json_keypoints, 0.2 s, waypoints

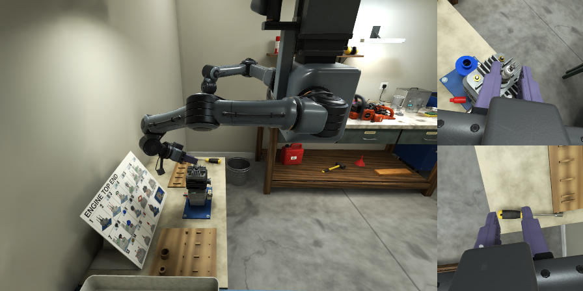R 399 -326 302, -1 26 -97, 100 0 -1, 30. L 454 10 268, -70 -43 -57, -61 78 16, 24. Base. Camera 326 835 772, 1 -89 -46, -100 -2 0
{"right": {"points": [399.8, -357.0, 417.5, 374.2, -325.9, 301.7, 424.1, -325.9, 301.4]}, "left": {"points": [537.9, 61.2, 336.5, 440.3, 26.8, 271.7, 467.1, -7.7, 264.8]}, "base": [0.0, 0.0, 0.000]}

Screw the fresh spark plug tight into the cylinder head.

{"right": {"points": [399.8, -356.9, 417.4, 374.1, -325.9, 301.6, 424.1, -325.9, 301.4]}, "left": {"points": [520.2, 50.7, 369.9, 429.0, 22.4, 292.3, 470.1, -7.7, 273.9]}, "base": [0.0, -0.1, 0.000]}
